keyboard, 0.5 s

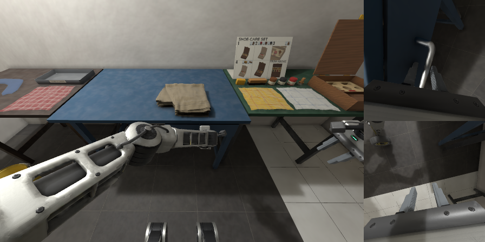R 511 383 217, 0 100 9, 0 -9 100, 40. L 113 557 430, 1 77 64, 0 64 -77, 32. Base. Head 0 45. Camera 1245, 0 71 71, 100 0 0

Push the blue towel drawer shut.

L> r9 s11
